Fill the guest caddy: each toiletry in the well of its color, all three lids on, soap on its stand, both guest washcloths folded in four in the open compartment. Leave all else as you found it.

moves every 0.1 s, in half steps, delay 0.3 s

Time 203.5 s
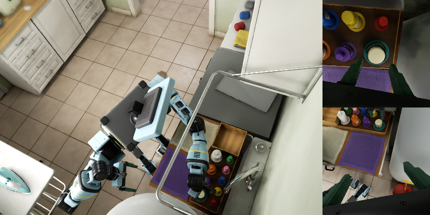C561 R414829324557582501501500400110e325829297 L493876312506600495441500419054e495831392

B472529501
B475526500
B480521500
B487513500
hold
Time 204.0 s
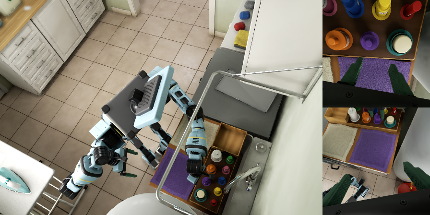C561 R413829342557582501501500400110e325829315 L492875330506600495441500419054e495831411

hold
hold
hold
hold
hold
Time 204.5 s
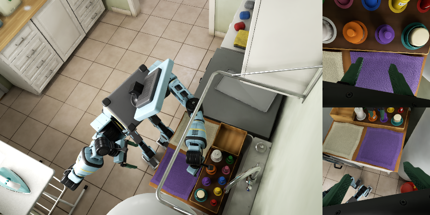C561 R413829353557582500501500400110e325829324 L492875341506600495441499419054e495831420

hold
hold
R504504500502504500500 L501500506500502500500
R508508503502508502497 L502500514500506500500
R514514504504512502500 L503500523500510500500
